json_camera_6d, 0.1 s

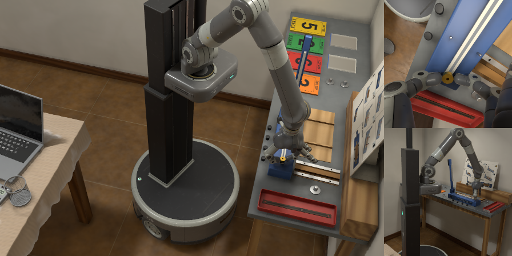R 358 128 1822, -2 68 73, 98 -13 15, 22, tips 0 -24 157, 30 120 161, 0 22 160, -30 121 161. Base. Camera 1495, 2 -67 -74
{"arm": {"position": [0.358, 0.128, 1.822], "rotation": [-0.195, -0.722, 0.664, 0.981, -0.127, 0.150], "gripper": 0.022, "thumb": [0.000, -0.024, 0.157], "index": [0.030, 0.120, 0.161], "middle": [0.000, 0.022, 0.160], "ring": [-0.030, 0.121, 0.161]}, "base": [0.000, 0.000, 0.000]}

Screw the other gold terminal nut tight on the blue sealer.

{"arm": {"position": [0.358, 0.128, 1.822], "rotation": [-0.357, -0.695, 0.625, 0.934, -0.246, 0.260], "gripper": 0.002, "thumb": [0.000, -0.019, 0.158], "index": [0.030, 0.124, 0.157], "middle": [0.000, 0.016, 0.160], "ring": [-0.030, 0.125, 0.157]}, "base": [0.000, 0.000, 0.000]}
